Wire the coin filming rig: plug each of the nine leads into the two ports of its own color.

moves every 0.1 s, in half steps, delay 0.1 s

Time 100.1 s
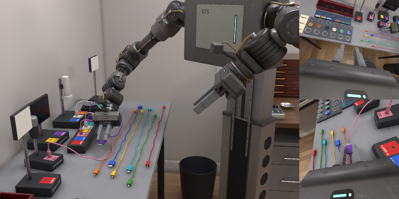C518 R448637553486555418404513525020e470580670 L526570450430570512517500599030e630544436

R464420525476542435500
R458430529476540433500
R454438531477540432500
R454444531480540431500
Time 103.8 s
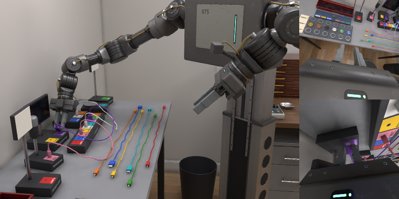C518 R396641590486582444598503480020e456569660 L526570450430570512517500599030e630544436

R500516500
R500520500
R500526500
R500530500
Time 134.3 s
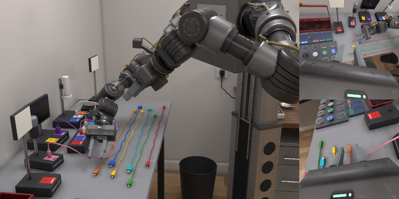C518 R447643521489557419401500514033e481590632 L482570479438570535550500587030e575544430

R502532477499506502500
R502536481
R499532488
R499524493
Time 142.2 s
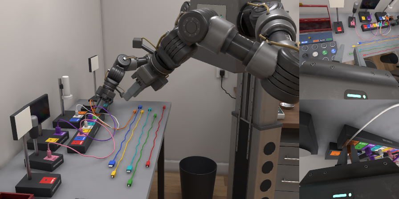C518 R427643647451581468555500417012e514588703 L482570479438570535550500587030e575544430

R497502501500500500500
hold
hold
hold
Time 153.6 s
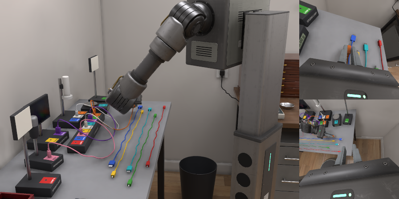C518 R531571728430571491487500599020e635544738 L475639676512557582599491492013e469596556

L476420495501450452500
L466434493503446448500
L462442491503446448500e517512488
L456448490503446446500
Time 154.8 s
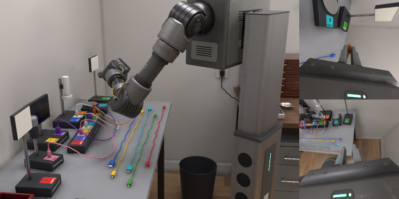C518 R531571728430571491487500599020e635544738 L452610670480552583506416554012e475600553

L450476483511444441500e509504528
L449480482510442443500
L447484481511442445500
L445488480511440445500
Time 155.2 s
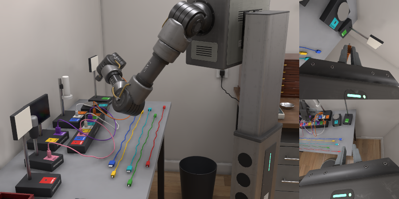C518 R531571728430571491487500599020e635544738 L440605666469557576448423536012e476600560

L444492478511440445500
L445498476510438447500
L443502475511436450500
L445510476510436452500
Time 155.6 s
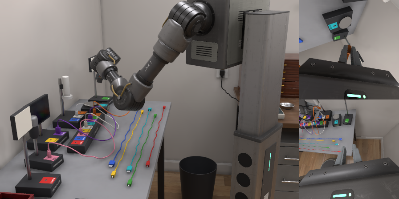C518 R531571728430571491487500599020e635544738 L430604662462563567417444506012e476599566

L444516473511434454500
L446526474510432456500
L447534477510432460500
L454546480510430465500
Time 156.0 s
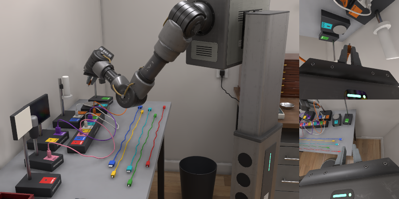C518 R531571728430571491487500599020e635544738 L418609657455573551413476458012e479598576

L459558483508430469500
L467570486509428471500
L471578491509430476500
L477586493508446484500
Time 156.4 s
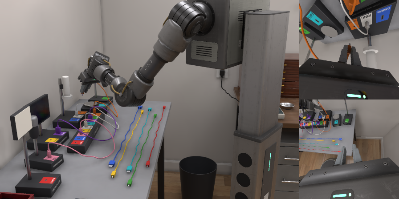C518 R531571728430571491487500599020e635544738 L411622654451581533440496420012e476597574

L481586498506466492500
L486570498
L492550498500496500500
L496524498
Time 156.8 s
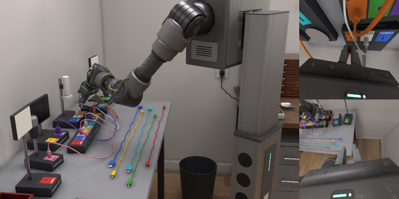C518 R531571728430571491487500599020e635544738 L408636654449582527453500412012e474596572

L500508500
hold
hold
L501502498
L499508497
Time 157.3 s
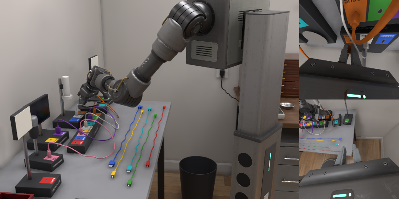C518 R531571728430571491487500599020e635544738 L408637654449582527453500412012e474596572

L500510496502498501500
L502512496
L503512499
L500512500
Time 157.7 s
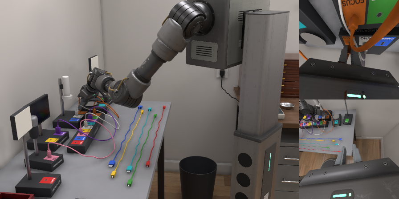C518 R531571728430571491487500599020e635544738 L408640653449582527454500411012e474597571

L500512500
L500512500
L500514500
L500518500
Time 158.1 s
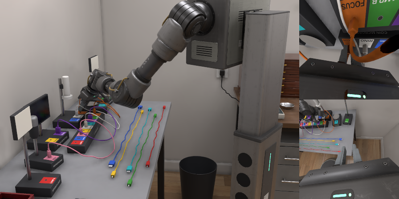C518 R531570728430571491487500599020e635544738 L408641653448581527454500411012e474597571

L500520500
L500524500
L500526500
L500526500
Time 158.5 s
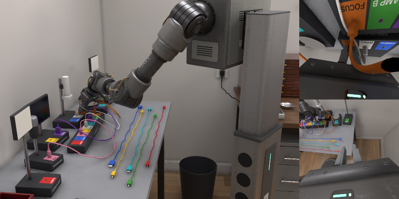C518 R531570728430571491487500599020e635544738 L408643653448581527454500411012e474597571

L500530500
L500534500
L500540500
hold
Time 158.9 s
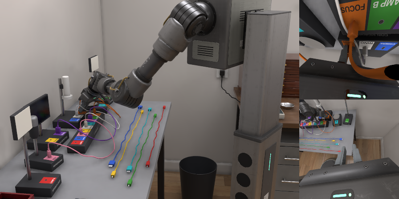C518 R532570728430571491487499599020e635544738 L408643653447580528455500411012e474596571

L496506503497502496500
hold
hold
hold
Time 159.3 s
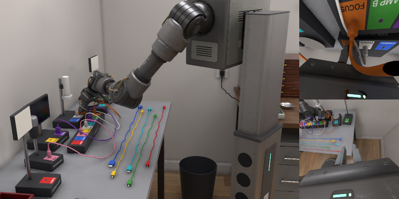C518 R531571728430571491487500599020e635544738 L408643653448581527454500411012e474597571

hold
hold
L497502501500500500500
hold
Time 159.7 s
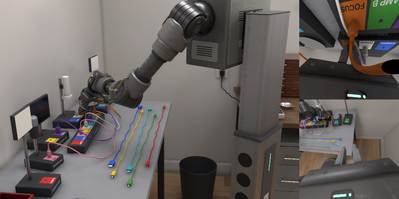C518 R531570728430571491487500599020e635544738 L408643653448581527454500411012e474597571

hold
hold
L497502501500500500510
L497502501500500500508
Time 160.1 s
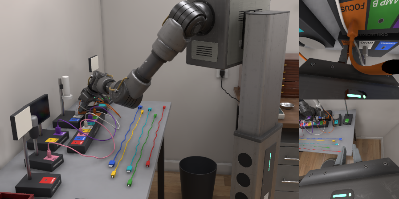C518 R531570728430571491487500599020e635544738 L408643653448581527454500411012e474597571

hold
hold
L503498499
L512486493499502497500
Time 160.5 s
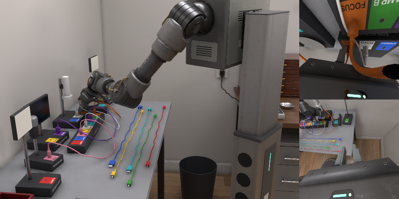C518 R531571728430571491487500599020e635544738 L408643654448581527454500411020e474597571

L526468488
L541442480
L550422475501500503500
L550408473506500510500
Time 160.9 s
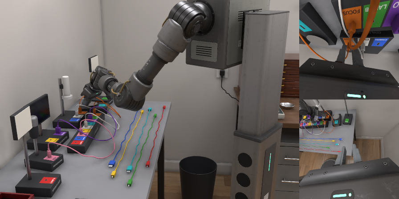C518 R531571728430571491487500599020e635544738 L414635651449582527453500412020e476599569

L545402475509500518500
L540398477512498521500
L531404482510498520500
L521422488507500517500
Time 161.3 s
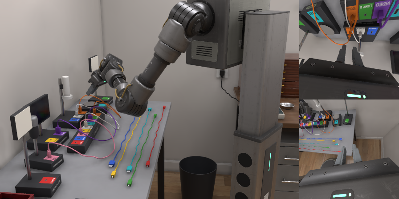C518 R531571728430571491487500599020e635544738 L423613645438572532454500411020e477601558

L512444494506500512500
L505470498
hold
hold
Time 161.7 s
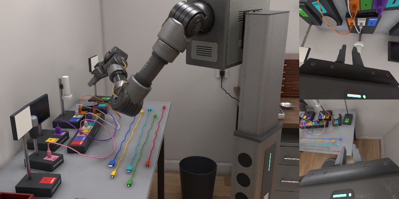C518 R531571728430571491487500599020e635544738 L425605645435568534454500411020e475600557

L501500498
L500500500500500500520
L512498508494510504500
L526496519487524509500
L544494534478546518500
